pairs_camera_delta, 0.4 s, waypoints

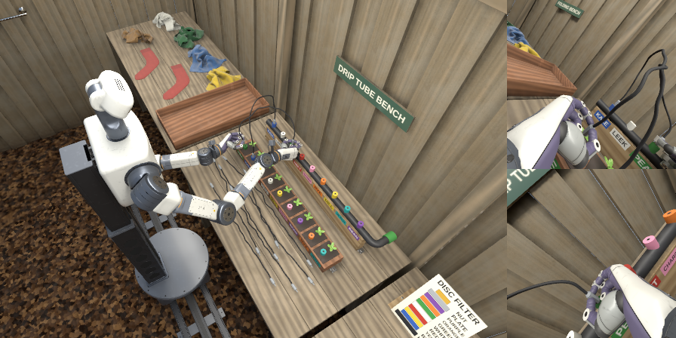R 198 -142 1621, 25 -65 72, 96 26 -11, 0, tips 18 36 105, 19 57 108, 7 45 63, -10 43 55, -22 42 50. L -44 -142 1685, 99 9 14, -1 86 -50, 0, tips 18 -36 106, 20 -57 109, 7 -46 62, -10 -44 55, -22 -42 50. Base. Camera 2204, -1 -60 -80

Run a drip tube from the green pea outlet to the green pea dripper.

R: position x=+0 y=+6 z=+9 rotation rx=-0.3 ry=-0.3 rz=+0.4 grip=+1 thumb thumb_x=+4 thumb_y=+25 thumb_z=-16 index index_x=+6 index_y=-25 index_z=-23 middle middle_x=+0 middle_y=+0 middle_z=+0 ring ring_x=+0 ring_y=+0 ring_z=+0 little little_x=+1 little_y=+0 little_z=+0 | L: position x=+3 y=+0 z=+4 rotation rx=-0.1 ry=-0.1 rz=+0.1 grip=-1 thumb thumb_x=+2 thumb_y=-14 thumb_z=-8 index index_x=+2 index_y=+16 index_z=-10 middle middle_x=+0 middle_y=+0 middle_z=+0 ring ring_x=+0 ring_y=+0 ring_z=+1 little little_x=+1 little_y=+0 little_z=+1 | base forward=+0 left=+0 turn_left=+0.0
